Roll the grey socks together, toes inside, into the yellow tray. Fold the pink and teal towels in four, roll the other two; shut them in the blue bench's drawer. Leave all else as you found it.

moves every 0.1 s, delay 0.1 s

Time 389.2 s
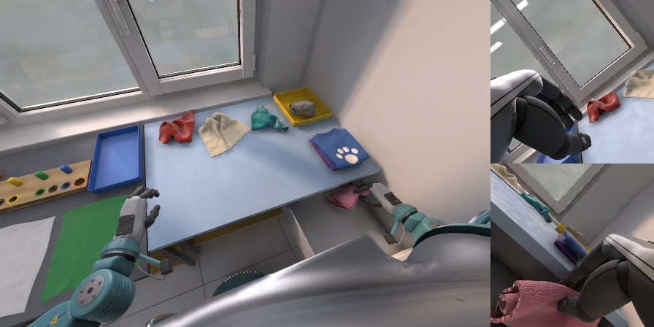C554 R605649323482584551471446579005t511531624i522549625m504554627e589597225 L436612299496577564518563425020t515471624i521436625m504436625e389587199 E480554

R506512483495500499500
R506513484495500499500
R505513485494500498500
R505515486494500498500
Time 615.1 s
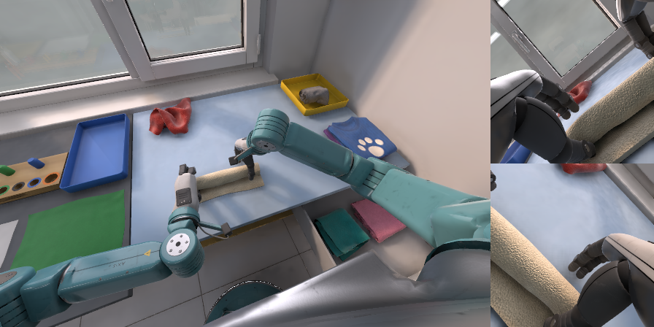C554 R499614329502598483461517591069t515505624i521589625m504589625e575586299 L461612313488582556524558422053t515484625i522417626m504416626e403586243 E480554

R501499497505500503500 L500498500481500495500t500518498
R501499497506500502500 L499496502482500495500t500514498
R501500497506500502500 L500495502487500496500
R501499497505500502500e508499497 L500496501492500497500t500497501
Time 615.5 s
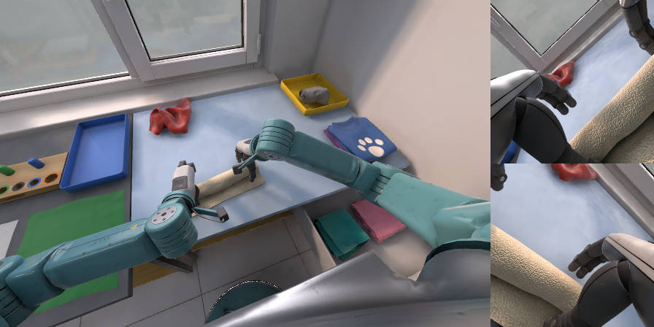C554 R499614327498600491460508592069t515504624i521589625m504589625e578587297 L461612312495594533528533410079t515505623i522411625m504411626e402583246 E480554

R502499496505500503500 L499497501495500499500t500492502
R502499497506500503500 L499498501496500499500t500491502
R501500497506500502500 L500499501496500499500
R501499497505500502500 L500501501496500499500
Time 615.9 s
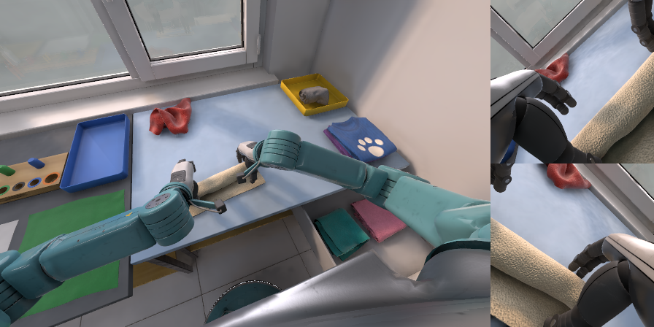C554 R500613327494600499461498592069t515504624i521589625m504589625e582587295 L461611312497597526529525408072t515498624i522411625m504411626e402581248 E480554

R501499496505500502500 L499502501496500499500
R502499497506500502500 L500503500496500498500
R501500497506500503500 L500504500496500498500
R501500497505500503500 L500505500497500499500
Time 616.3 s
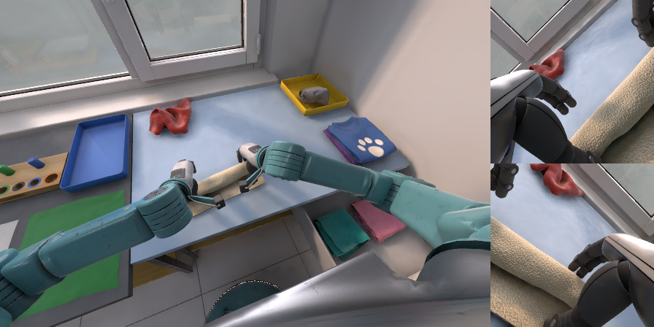C554 R500613326491599507461490591069t515504624i521589625m504589625e584588293 L461612312499598520529519406071t515496625i522411625m504411626e402581249 E480554

L500503501498500500500
L500501501499500500500
R500500500
hold
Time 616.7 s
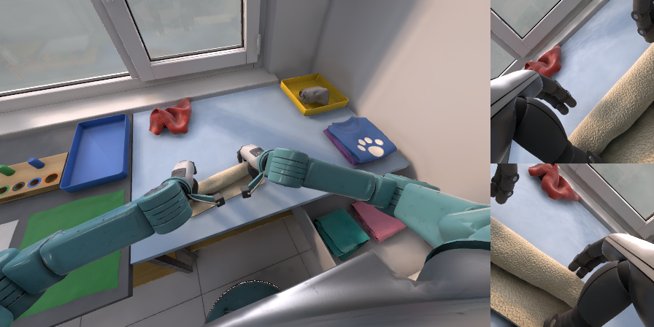C554 R500613325489599511461486591069t515504624i521589625m504589625e586588291 L461613312500599517529516406071t515496625i522411625m504411626e403581249 E480554

hold
R499500501501498500500t500495500i500505500m500505500 L500500498500498500500t500505500i499495501m500494500
R498499501502496500500t500494500i500506500m500506500 L501500496500497500500
R497499502502494501500 L503500494500495500500i500496500e505502503
R495499503502492501500t500498500 L503500492500493500500e507503504
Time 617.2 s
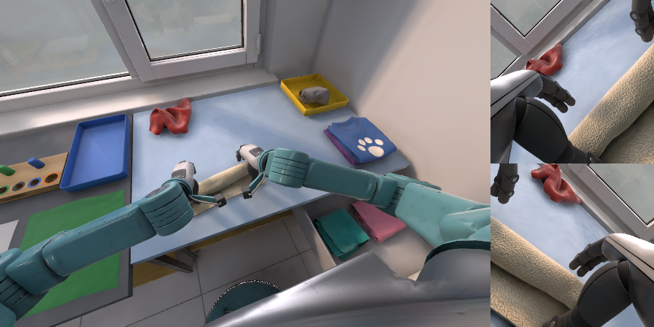C554 R499613325488599512457484589079t515500624i521594625m504594625e586588291 L461613311499599517532516407080t515500625i521406626m504406626e403582249 E480554

R496501503501493501500 L503500492500493500500
R497503501501494501500 L503501492500493500500
R498505500500497500500 L502504495
R499507499499499499500 L501508498499498500500
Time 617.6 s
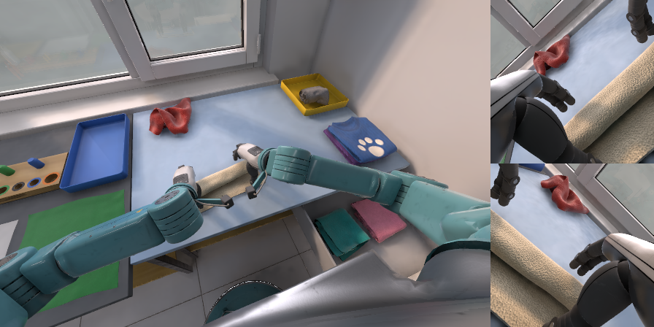C554 R498613326486598513449482584081t515499624i521595625m504595625e588586292 L463613308498598517541517410081t515501625i521405625m504405626e407583250 E480554

R500506499498500499500 L500508500
R501505499 L500505500
L500503500
R500502500
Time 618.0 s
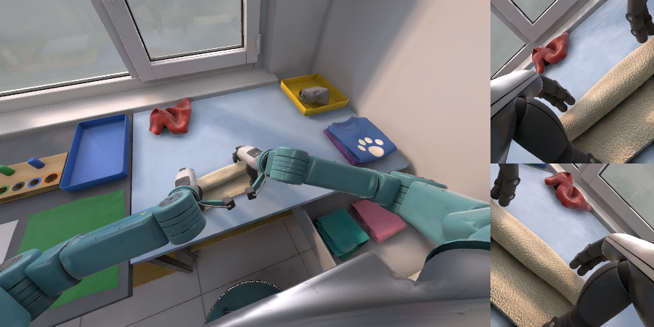C554 R498615326487599511449484585080t515499624i521595625m504595625e588587291 L463615307498599516542516411081t515501625i521405625m504405626e407584249 E480554

L500502500
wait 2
R500503500499500499500 L500504500499500499500
R500505501498500499500t501499500 L500505500497500499500
R500505501498500499500
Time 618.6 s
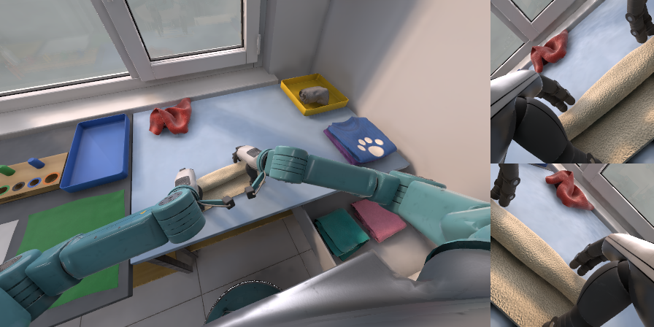C554 R498615326488599509449486585080t515499624i521595625m504595625e588587292 L463616307499599515542514410081t515501625i521405625m504405626e407585249 E480554

R500504500 L500504500
Rt500498500
Lt501502499
hold
R501503499t500505500i500494500m500494500 Lt501496500i500506500m500505500
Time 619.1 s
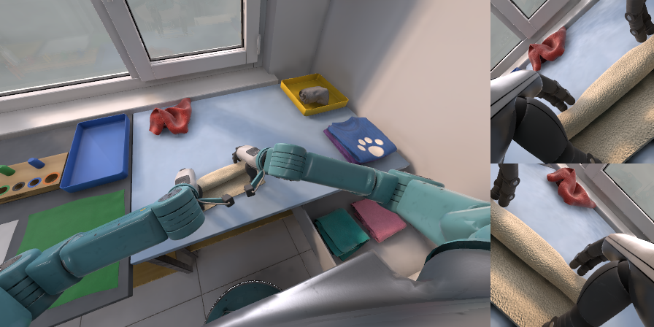C554 R498616326489599508449488585080t515499625i521595625m504595625e587587293 L463616307499599513542512410080t515501624i521405625m504405626e408585249 E480554

R502503498501500501500t500511500i500488500m500489500 L501503498502500501500t500490500i500512500m500511500
R502503497502500501500i500487500m500488500 L501503497t500486501i500512500m500512500
R502503498503500501500t500511500i500488500m500488500 L501503497502500501500t500486501i500512500m500512500
R502503497503500502500t500511500i500488500m500488500 L501503497503500501500t501488500i500512500m500512500
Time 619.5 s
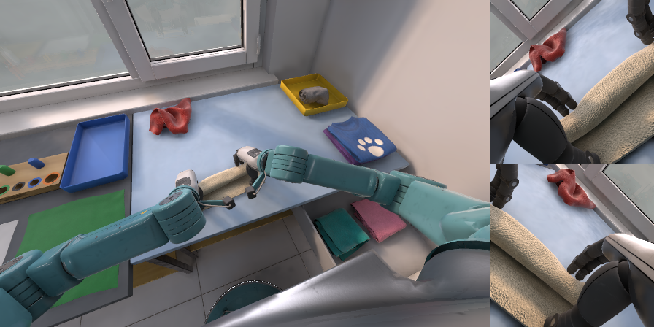C554 R498616325488599509449486585061t515507624i521582625m504583625e588587292 L463616307499599514542513410061t514492624i521417625m504416626e408585249 E480554

R502503497503500502500t500511500i500488500m500488500 L501502497504500502500t501490500i500512500m500512500
R502503497504500502500t500511500i500488500m500488500 L501502496504500503500t501491500i500512500m500513500
R502502497505500503500t500510500i500495500m500495500 L501502496505500503500t500490500i500505500m500506500
R503502496506500503500t500510500i500495500m500495500 L502501496505500502500t500490500i500505500m500506500
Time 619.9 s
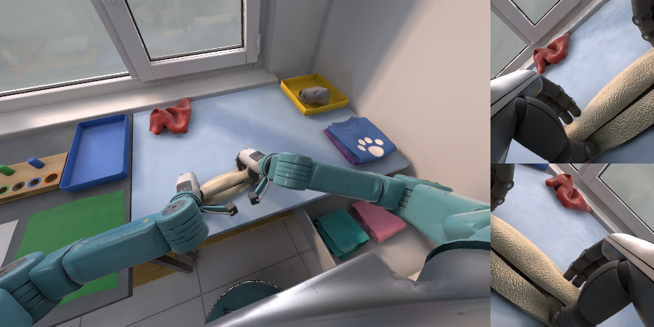C554 R499615324485598513449481584035t515518624i521568625m504569625e590587290 L464616305496598519542519411035t515481624i521431626m504431626e408586248 E480554

R503502497506500503500t501500500i500498500m500499500 L502501496506500503500t500499499m500503499
R503501496506500504500t500504499i500493499m500496499e509499493 L502501496506500503500t500496499i499508499m500506499
R503501496505500504500t501509498i500490498m500494499e509499493 L502501496506500503500t501491497i499511497m500507498
R503501496505500503500t501510498i500490498m500493499e507501491 L502500496505500503500t501490498i499510497m500506498
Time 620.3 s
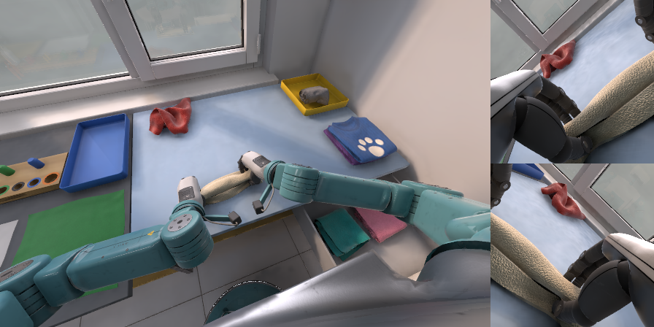C554 R500615322480596521450472582023t515526624i521563625m504566625e594587286 L464615304493596527541528413022t516474624i521437625m504436625e409587247 E480554

R502500496506500503500t500509498i500492498e506501490 L502500495505500503500t500491498i500507498m500505499
R502500496506501503500i500494498m500495499 L502500495506500502500
R502501496506500504500t500504499i500495499 L501501496506500502500
R503501496505500503500t500501500i500497499m500498499 L501501496505500503500t500496499i500504499e501500501
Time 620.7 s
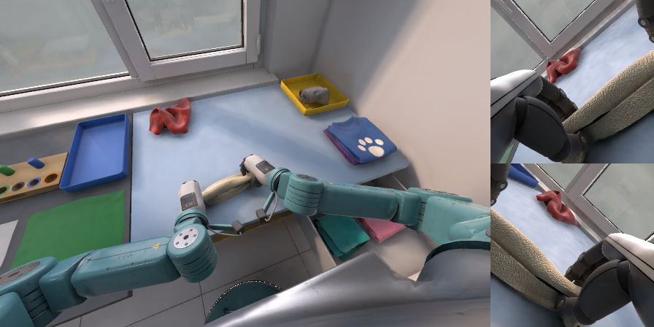C554 R501615321476593528452463580013t516531623i521558624m504560625e597588282 L465615302490593535540536416013t516469623i521441624m504440625e410588247 E480554

R503501496504500502500t500500501i500497500m500498500 L501501496504500503500t500499501i500503500
R502501497503500502500t499499501i500498500 L502501497504500502500t500501501i500502500m500502500
R502501497503500502500t499499501 L501502497503500501500
R502502498499500500500 L501502498499500499500m500502500
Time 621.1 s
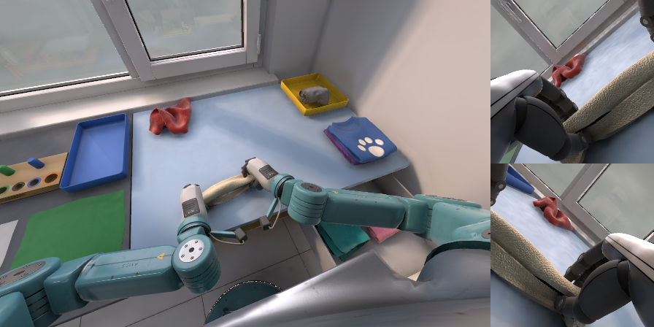C554 R502615320473590534453457577013t516530624i522559625m504559625e599588279 L466615301487590541538543418014t516470624i521441625m504440625e410588247 E480554

R501504500493500496500 L501503499493500497500t499501501i500502500
R500504501492500495500 L500503499492500497500
L500503499495500498500
Rt499497501 Lm500503500
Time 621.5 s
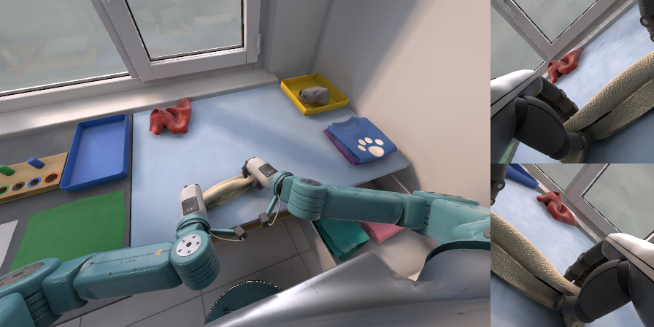C554 R502616319476593528452464580013t516531624i522559625m504559625e599587281 L466616300489593535540537416014t516469624i521440625m504440625e410588246 E480554

Rm500498500 Li500503500
hold
Ri500498500m500499500 Lt499502500
R500503499500500500500t499489502i500509502m500509502 Lt499511502i500492502m500491501
Rt499472503i500527503m500528503 L500503500500500501500t499527502i500472502m500472502
